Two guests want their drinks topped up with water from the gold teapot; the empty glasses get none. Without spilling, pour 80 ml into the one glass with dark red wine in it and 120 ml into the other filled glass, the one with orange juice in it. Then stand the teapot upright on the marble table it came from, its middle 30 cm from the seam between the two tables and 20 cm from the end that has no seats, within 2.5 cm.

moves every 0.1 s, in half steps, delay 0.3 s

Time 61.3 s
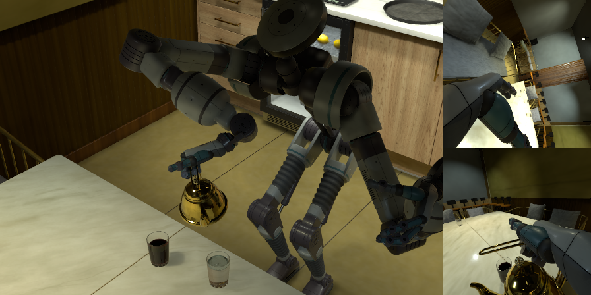C533 R467773613473577442404481519000t584618599i532558573m507555567e427700709 L591731533401488491496462592119t521513652i530370654m506370654e642828621

R405496538496510502500e469506574
R405494538496510504500e471506574
R407494538496510504500e475508570
R407496538494510504500e475512572
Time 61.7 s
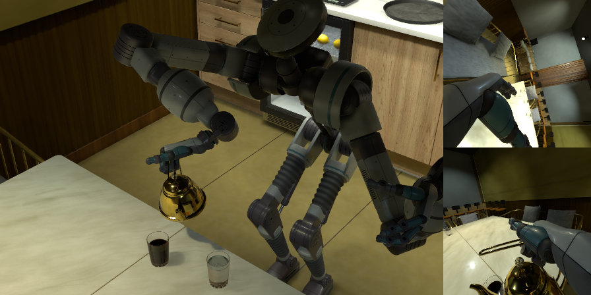C533 R448773620468573440406480526000t584618599i532558573m507555567e419701724 L591731533401488491496462592119t521513652i530370654m506370654e642828621

R407496536494510502500e477512573
R407496538494512502500e479514571
R407494538496512504500e484512565
R407496536496510504500e486514565
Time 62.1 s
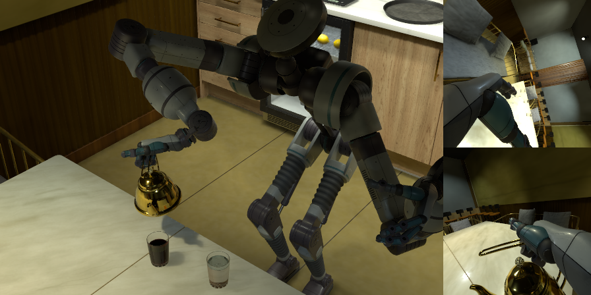C533 R425772628461570440409478535000t584618599i532558573m507555567e414703739 L591731533401488491496462592119t521513652i530370654m506370654e642828621

R407496536494510504500e488514563
R407496538494510502500e490516561
R407494538494510502500e486534565
R407496536494510502500e484548565
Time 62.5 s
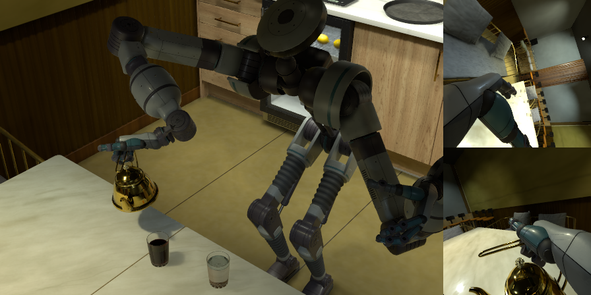C533 R408772634455567441412477541000t584618599i532558573m507555567e410706752 L591731533401488491496462592119t521513652i530370654m506370654e642828621

R409500536494510504500e488542555
R418504533494508504500e495526544
R428508527496508504500e496520534
R442518524496508502500e496518524
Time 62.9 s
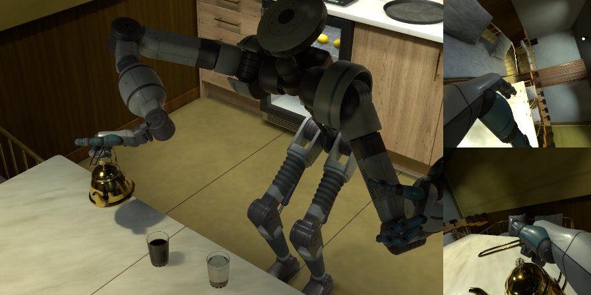C533 R388772641449563441415477548000t584618599i532558573m507555567e407714765 L591731534401488491496462592119t521513652i530370654m506370654e642828621

R452526521e497518518
R465538516498504500500e498518506
R475540510e496520502
R490546505498502500500e497522492 Le500502500
